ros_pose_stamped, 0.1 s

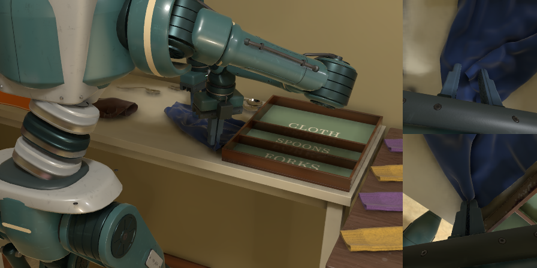R 329 -197 26, 0 10 -100, 73 -68 -6, 3. L 477 -104 18, -1 -4 -100, -96 29 0, 30. Base. Camera -886 -650 719, 82 33 -46, 38 -93 1
right_pose: {position: {x: 0.3292, y: -0.1966, z: 0.0258}, orientation: {x: -0.917, y: -0.396, z: -0.021, w: 0.043}}
right_gripper: {position: 0.0026}
left_pose: {position: {x: 0.4772, y: -0.1037, z: 0.0184}, orientation: {x: 0.595, y: -0.803, z: 0.014, w: 0.018}}
left_gripper: {position: 0.0300}
base: {forward: 0.0000, left: 0.0000, turn_left: 0.000}

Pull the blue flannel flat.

right_pose: {position: {x: 0.3292, y: -0.1969, z: 0.0261}, orientation: {x: -0.917, y: -0.395, z: -0.021, w: 0.044}}
right_gripper: {position: 0.0000}
left_pose: {position: {x: 0.4771, y: -0.1038, z: 0.0154}, orientation: {x: 0.592, y: -0.806, z: 0.013, w: 0.014}}
base: {forward: 0.0000, left: 0.0001, turn_left: 0.000}
